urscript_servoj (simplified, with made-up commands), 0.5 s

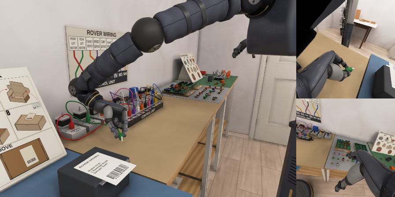R joints 86 82 -90 117 99 -46 14, 466 -274 290, -13 32 -94, 92 39 0, 96, tips 15 -12 123, 21 106 124, 4 106 125, -13 107 122, -28 104 102. L joints 3 69 -32 45 -81 111 65, 130 604 64, -71 1 -70, 2 100 0, 1, tips 15 -36 125, 16 -58 127, 7 -45 65, -10 -42 58, -22 -41 53. Torso joints 813. Base. Camera -440 760 335, 88 -39 -25, -40 -92 2
right: servoj([1.5001, 1.4313, -1.5780, 2.0366, 1.7269, -0.8047, 0.2387])
right: rq_move(0)
right: set_thumb([0.015, -0.012, 0.123])
right: set_index([0.021, 0.106, 0.124])
right: set_middle([0.004, 0.106, 0.125])
right: set_ring([-0.013, 0.107, 0.122])
right: set_little([-0.028, 0.104, 0.102])
left: servoj([0.0589, 1.1982, -0.5520, 0.7924, -1.4096, 1.9392, 1.1370])
left: rq_move(253)
left: set_thumb([0.015, -0.036, 0.125])
left: set_index([0.016, -0.058, 0.127])
left: set_middle([0.007, -0.045, 0.065])
left: set_ring([-0.010, -0.042, 0.058])
left: set_little([-0.022, -0.041, 0.053])
set_torso([0.813])
set_base([0.000, 0.000, 0.0000])

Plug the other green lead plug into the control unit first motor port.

right: servoj([1.4995, 1.4274, -1.5784, 2.0306, 1.7293, -0.8050, 0.2359])
left: servoj([-0.4472, 1.7212, -0.6073, 1.1555, -0.4965, 1.5057, 1.1350])
left: rq_move(255)
left: set_thumb([0.016, -0.051, 0.121])
left: set_index([0.018, -0.043, 0.122])
left: set_middle([0.007, -0.045, 0.064])
left: set_ring([-0.010, -0.043, 0.056])
left: set_little([-0.021, -0.041, 0.052])
set_base([0.000, 0.000, 0.0001])
